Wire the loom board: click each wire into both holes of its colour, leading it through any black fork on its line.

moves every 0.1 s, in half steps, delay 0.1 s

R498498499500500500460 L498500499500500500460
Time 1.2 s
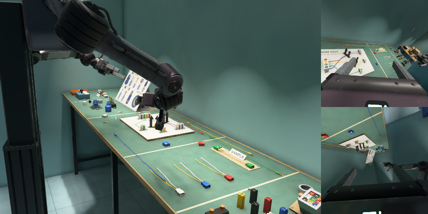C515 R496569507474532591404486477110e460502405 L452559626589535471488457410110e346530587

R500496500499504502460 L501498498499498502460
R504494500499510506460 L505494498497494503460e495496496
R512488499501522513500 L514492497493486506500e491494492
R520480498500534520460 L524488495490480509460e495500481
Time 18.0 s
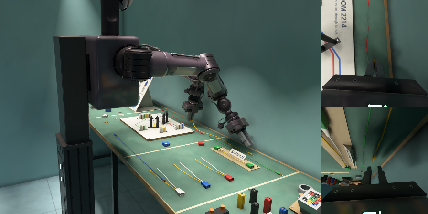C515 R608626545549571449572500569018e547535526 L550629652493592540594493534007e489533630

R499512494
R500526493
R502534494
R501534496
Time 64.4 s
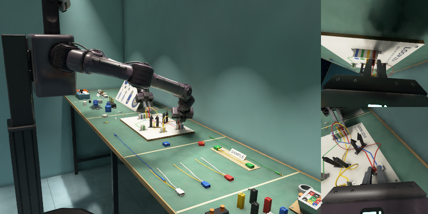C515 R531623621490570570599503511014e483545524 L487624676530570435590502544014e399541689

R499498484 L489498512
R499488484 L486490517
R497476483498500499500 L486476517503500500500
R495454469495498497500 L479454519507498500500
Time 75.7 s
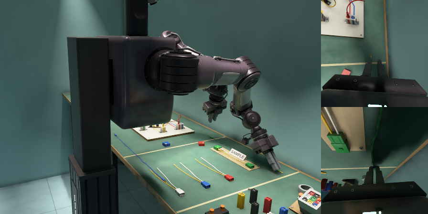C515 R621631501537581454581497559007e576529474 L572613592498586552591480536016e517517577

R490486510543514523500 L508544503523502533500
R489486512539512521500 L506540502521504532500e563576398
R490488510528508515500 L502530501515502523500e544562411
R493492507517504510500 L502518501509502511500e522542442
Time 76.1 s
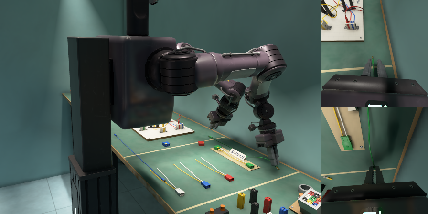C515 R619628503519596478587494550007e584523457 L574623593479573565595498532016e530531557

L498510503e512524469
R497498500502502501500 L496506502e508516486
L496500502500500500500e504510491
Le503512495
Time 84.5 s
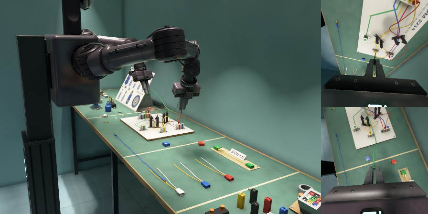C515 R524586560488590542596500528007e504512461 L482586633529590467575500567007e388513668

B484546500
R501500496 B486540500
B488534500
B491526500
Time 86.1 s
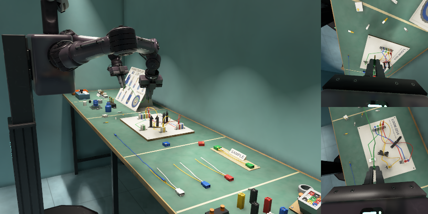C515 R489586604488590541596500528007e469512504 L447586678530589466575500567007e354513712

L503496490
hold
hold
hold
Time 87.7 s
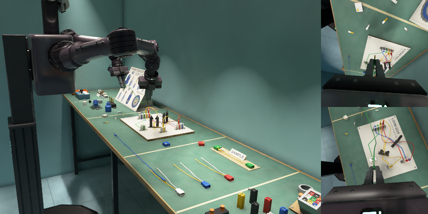C515 R486588601489590542597500526007e469514502 L447588676528590466576500565007e354514712

R448554477500514500500 L482554494500514500500
R460566481500510500500 L486566495500510500500
R477570491502504501500 L495570497500504497500
R490564503504498501500 L512564497498496496500
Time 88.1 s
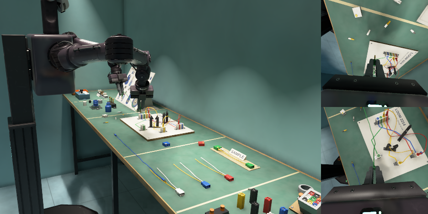C515 R478602598491590543598501519007e467520498 L445602675526590464581500559007e355518713

R500552514509492501500e511512515 L531552495495488494500e526518501
R506530526516484504500 L554530490489478487500e524518500
R509512536521478508500 L573512488486470482500
R508504540523474509500 L582502485484466481500
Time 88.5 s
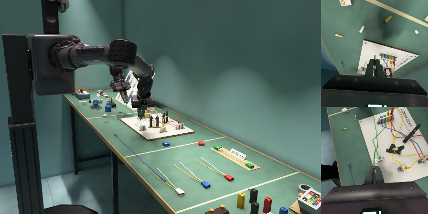C515 R479610604483584551595502530007e470523501 L457610674539584463571499571007e360523713

R508502543524474507500 L585500485482464480500
R508502540524476507500 L581504489483466483500
R506508533520478507500 L571508490484470484500
R504520522514484505500 L549516491489478487500
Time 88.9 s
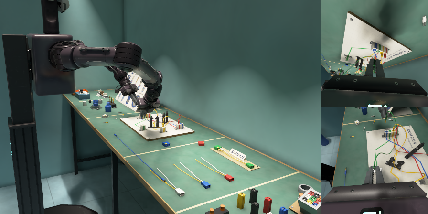C515 R482612612467573560588501547007e474526508 L475612671558574465551501586007e366530712

R499528512508492503500 L525526496496488492500e526518494
R498526503 L510524497e521512495
R497520500 L501518498e515512496
R498512499 L497510498
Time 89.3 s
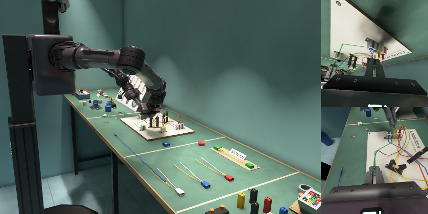C515 R482617614464571561586500551007e475529511 L478617670562571466547501589007e369534712

L497502500
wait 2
L498500499
hold
L498498499
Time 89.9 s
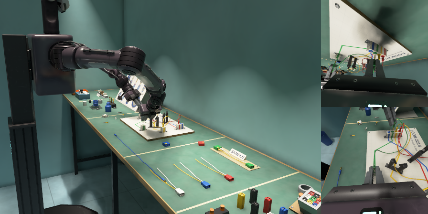C515 R482618614464571561586500551007e475529512 L478618670562571466547501588007e369534712

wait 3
R500502497 L498500499498498499500
R500506497501500498500 L498504499
R497508498 L498508499
R498508499 L498508499
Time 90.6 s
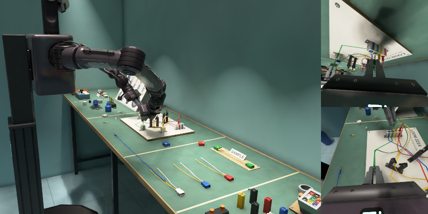C515 R482619614465571561586499551007e475530512 L478619670563570466546502589007e369535711

R498508499 L498508499
R498508499 L498508499
hold
hold
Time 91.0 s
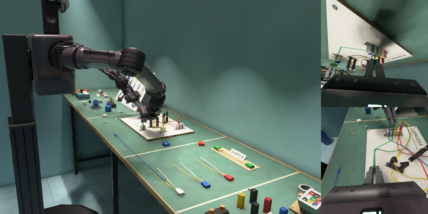C515 R482621614465571561586499551007e476530512 L478621670563570466546502589007e370536711

hold
R498502499 L498500499
R498508499 L498508499
R498516499498500499500 L498516499500500503500
R498514499489500495500 L498514499503500510500
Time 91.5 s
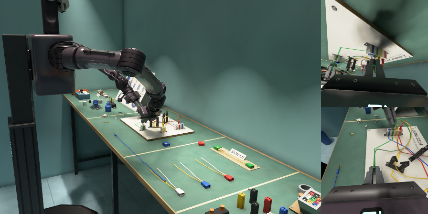C515 R482622614465570561586499551007e476531513 L478622670563570467546502589007e371536711

R498508499479500488500 L497506500507500515500
R500504497476500485500e512470531 L496502499509502519500
R501506496478500486500 L494504501507500517500
R500514497484500491500 L496512499505500511500
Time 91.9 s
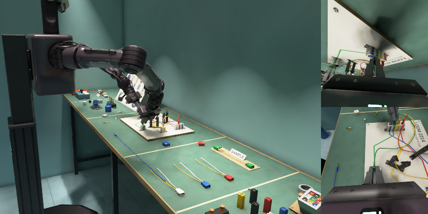C515 R482622614470580552586499551007e477526518 L478622670555578470546502589007e376534710

R498524496 L496522499
R498532496496502499500 L496532499
R498538496 L497536500e517508493
R497532498
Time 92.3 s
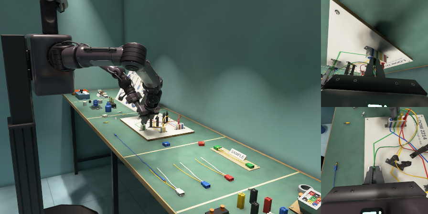C515 R482624614473583549586499551007e478527519 L478624670554579470546502589007e377534709

L496528499
L496528499503500507500
hold
hold
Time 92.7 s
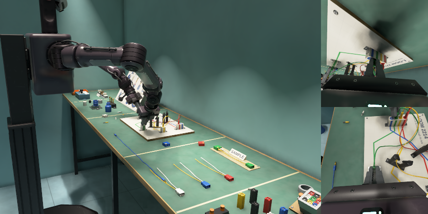C515 R482625614472582549586498551007e478527520 L478624670555578471546501589007e377534709

R498518496 L496518499
R498510496 L496512499
R498502496 L496504499
R497496498 L496496499
R498494499
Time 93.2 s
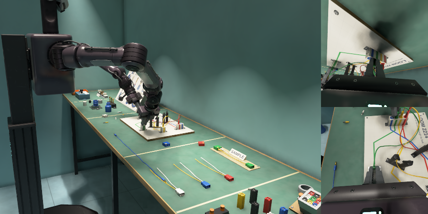C515 R482625614472583548586499551007e478526519 L478624670553579470546502589007e377534709

hold
hold
hold
R498496499
R498498499501500498510 L497498500500500500510
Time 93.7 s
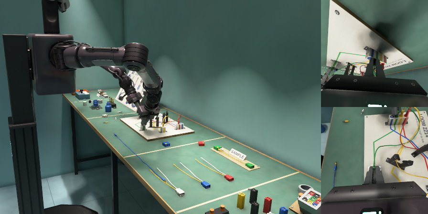C515 R482625614473584547586500551007e478526519 L478624670552580471546502589007e377533709

R498500499500500500507 L497500500500500500507
R498500499500500500500
hold
hold
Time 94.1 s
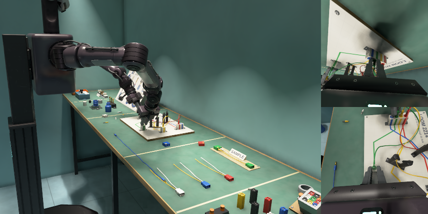C515 R482625614473584548586499550014e478526519 L478624671552580471546502589017e377533709

L498498499
R498500496
R501498491 L492498501
R505496486 L484498506
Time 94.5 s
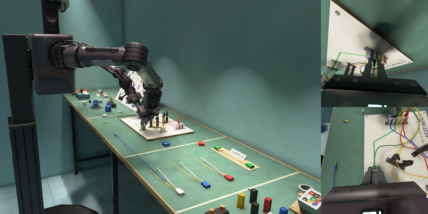C515 R482625613473584547586500551014e478526519 L478624671552580471546502589014e376533709

R505490486 L484490506
R505480486 L485478507
R510458483498500496500 L479458512504502501500
R516438474495502494500 L467440518508504503500
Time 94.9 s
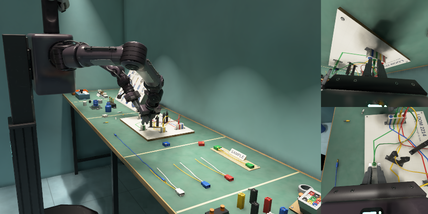C515 R484620610474584547586499551014e476524515 L474619673552581472546501589014e372531711

R524420466491504489500 L456420527515506506500e461448509
R528414461488504482510 L448412534523510509510
R531424461483506476500 L449422537529514511500
R531442463479508470500e488456496 L449442537535518513500
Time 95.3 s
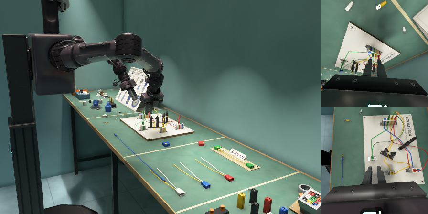C515 R491602602487591540588492548014e472515508 L464602680546587482553490584016e363520712

R532460469477508466500 L453462538540520516500
R531472473475508463500 L456474540546520518500
R531480473474510461500 L456478540549522518500e526454484
R531480471474510461500 L456480540549522518500
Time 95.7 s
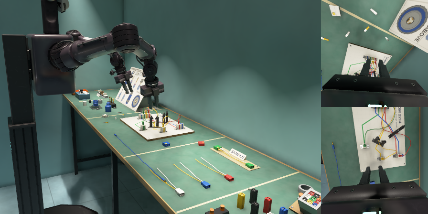C515 R497596596511596525587478545024e471509509 L455596688535594502565474571024e363513711

R528478471475510463500 L459480537546522518500
R523478475477508466500 L461480534543520516500
R517484483483506476500 L473484525533514512500
R511488488490504483500 L482490514520508510500
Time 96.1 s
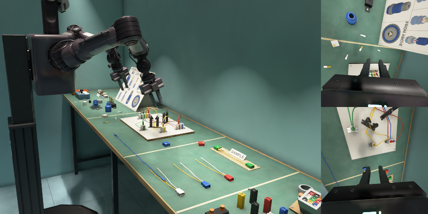C515 R504591590539592506582463544024e472501518 L447591696526591531579461547024e367505708

R505494494494502491500 L491494506509504504500
hold
R497500498
hold
hold
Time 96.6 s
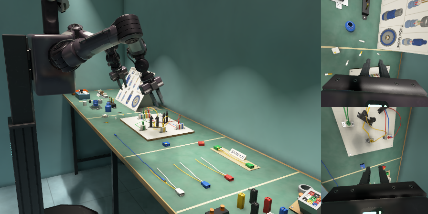C515 R504591589543590503580461545024e472500519 L446590697525591534581461544024e368504707

B498495500
B494487500
B489477500
B485468500
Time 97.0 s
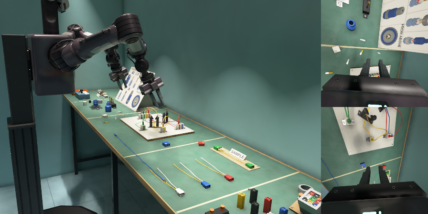C515 R505591585543590502580461545024e472500513 L446591693525591533581461545024e368504702

B481461500
L499496494 B478454500
B475449500
B473445500
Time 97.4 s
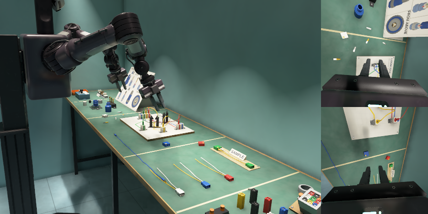C515 R506591562543590503580461545024e474500491 L447590670525591534581461544024e369504680

B472442500
B472440500
B472440500
B472442500
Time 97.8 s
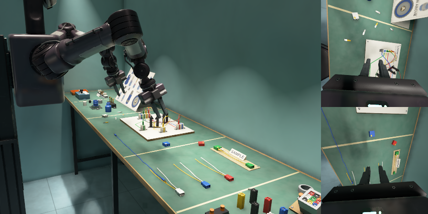C515 R508591532543590503580461545024e476500462 L449590640525591534581461544024e371504651

B473445500
B476449500
B479455500
B481461500
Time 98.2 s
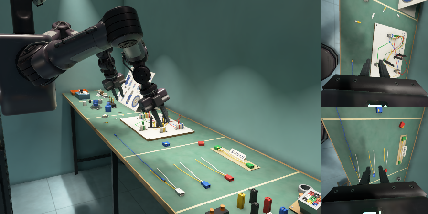C515 R510591507543590503580461545024e477500437 L451590614525591534581461544024e373504625

B485469500
B489477500
B494486500
hold
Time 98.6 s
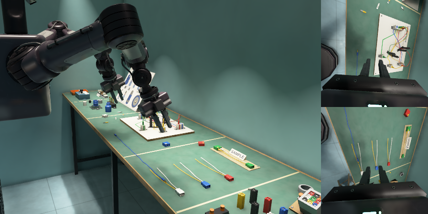C515 R510591495543590503580461545024e478500425 L451590602525591534581461544024e373504613

hold
hold
hold
hold
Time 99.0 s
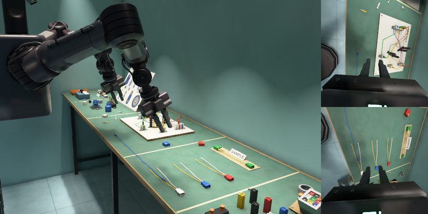C515 R510591496543590503580461545024e478500425 L451591604525591534581461544024e373504613

hold
hold
hold
hold
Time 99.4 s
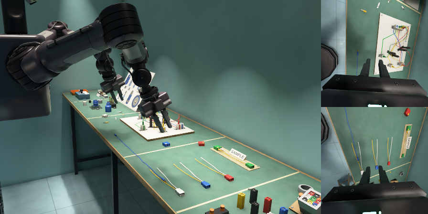C515 R510591495543590503580461545024e478500425 L451590603525591534581461544024e373504613

hold
R493504503496500499492 L495512496504500505492
R488514506490502500500 L492528494508498516500
R481528513482502502500 L490554493516496529500e600492461
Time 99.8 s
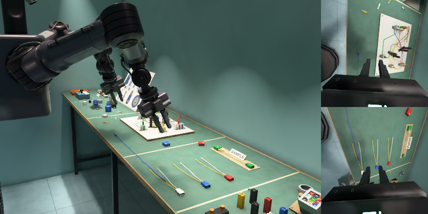C515 R509592496543590499581462546024e479500429 L450593602520591537583464544024e378504612

R473538520473502503500 L487576491521494540500e637494433
R471544523469504502500e504492636 L485584489525494545500e651508409
R469542522468504499500e491496639 L484584488526494546500e647532394
R468538521470504501500e483508630 L482580487526494543500e630554384
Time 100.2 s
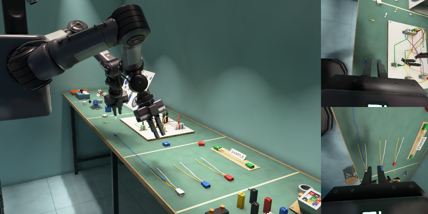C515 R504602501541589478582475551016e480499456 L448612601488584553589485543016e409506594

R469534519473504500500e476514616 L483572486524494539500e606568384
R478526514480502500500e475512586 L489552487517496527500e570564413
R487516508487500501500e481508553 L494534491510500517500
R492506504 L498518496504500508500
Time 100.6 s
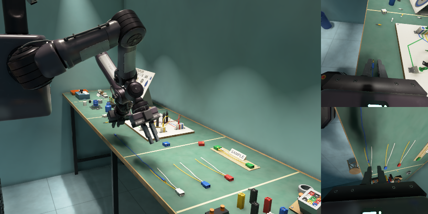C515 R499608504540584463583483553016e475501475 L446624599469571563589500545016e425518575

L498508499
hold
hold
hold
hold
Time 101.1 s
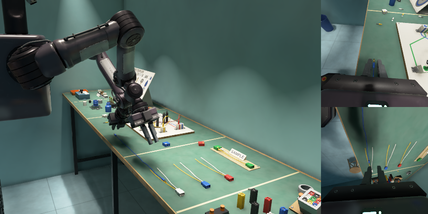C515 R499608505540584463583484553016e475501476 L446626599468571563589500545016e426520574

L497512498
L497526498500498500500
L498532499
L497532500500498500500
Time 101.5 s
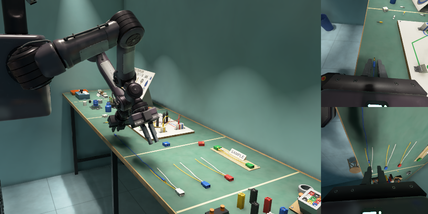C515 R499608505540584463583484553016e475501476 L446630598467571563589500546016e426524573

L497526500
L498518499
L497508498
hold
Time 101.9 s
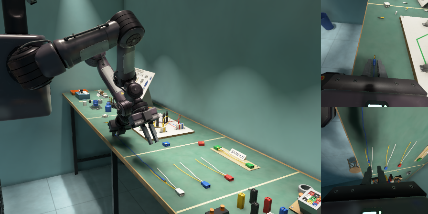C515 R499608505540584463583484553016e475501476 L446635599467571563589500546016e427528572

R498498499
L498502499500500500484
hold
hold
hold
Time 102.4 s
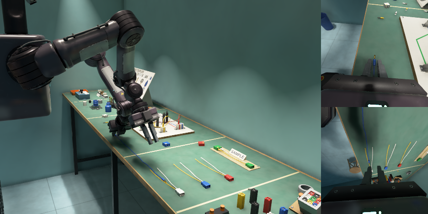C515 R499608505540584463583484553016e475501476 L446635599467570563589500546011e427528572

hold
L496502499
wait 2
R497502500e497500508 L493498503
R497506500e492500514 L493494507
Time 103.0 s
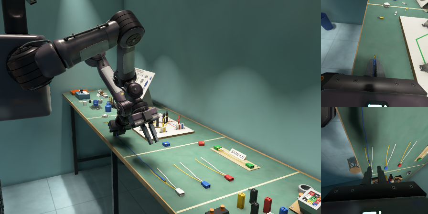C515 R499608505540584463583484553016e474501476 L446635599467570563589500546007e427528572

R494512501497502500500e490506525 L487490518
R492520501493502500500e489516536 L482488529
R492530501487502501500e485530548 L475490541e482494539
R493534503482502502500 L471494548e475500549
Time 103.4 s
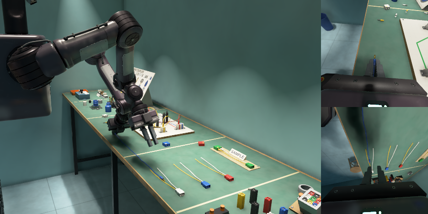C515 R498612505539582459584486553016e472503483 L443633603467571563589500546007e424525578

R490536503479502502500 L469496554
R489536502478502499500 L468496555
R490536500480502500500 L469498549e475502539
R493530500482502502500 L474496543e473504537
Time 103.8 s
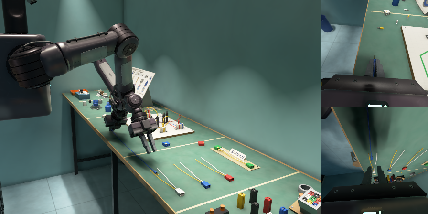C515 R496620506538575446585495553016e467515495 L437633616467571563589500546007e418524588

R494524498487502501500 L481496530
R496516499 L488496516
R500508497498500499500 L495496504
R499504494
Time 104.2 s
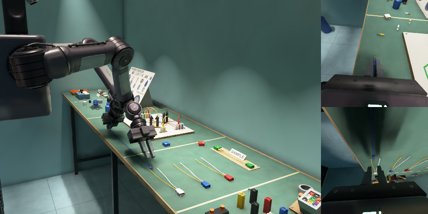C515 R496625506537571440586500552016e464522499 L433632622467571563589500546007e415524592

hold
hold
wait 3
R501500496
hold
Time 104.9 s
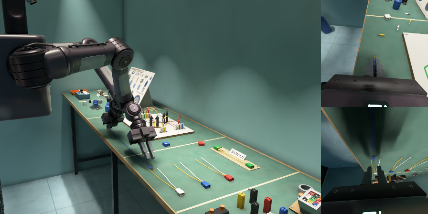C515 R496626506537571439586500552016e464522499 L433632622467571563589500546007e415524592

hold
hold
R498512499 L498498499
R498526499
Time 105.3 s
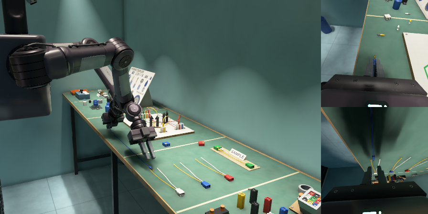C515 R496627506537571439586500552016e464523500 L433632622467571563589500546007e415524592

R500532497
R500532497
R497528498
R498518496
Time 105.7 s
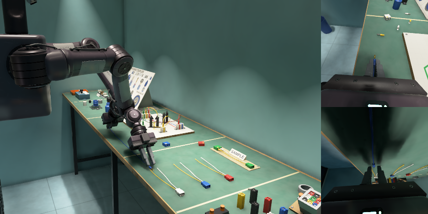C515 R496634506537570439586500552016e464529500 L433632622467571563589500546007e415524592

R500508497
hold
hold
R500504497502500501484
hold
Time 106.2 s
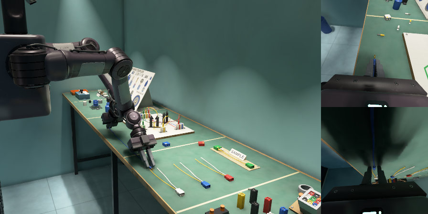C515 R496635506537570439586500552016e464530500 L433632622467571563589500546007e415524592

hold
hold
hold
hold
hold
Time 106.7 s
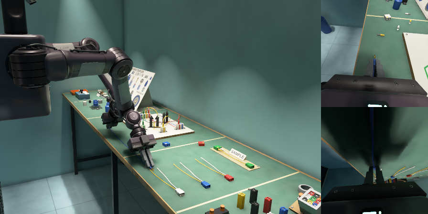C515 R495635506537570439586500552007e464530500 L433632622467571563589500546007e415524592

hold
R501498498502500501500 L500496497498500499500
R501486498503500502500 L500490497
R501460496508500503500 L502470494495498496500
R499436494512502504500 L503446490489498492500
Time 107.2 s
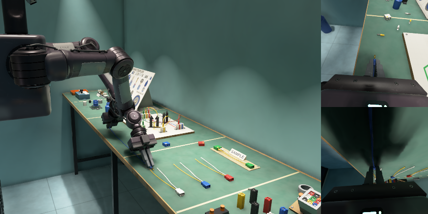C515 R496633506536572440586500552007e466526498 L433631622467572562589500546007e414521593

R501410491520506510500e533400440 L503418485481496486500
R503394490531508515500e535380410 L507398480472492480500
R503388485539508518500e537384374 L509390474465492477500
R506392482544510522500e531406350 L512390469461492475500
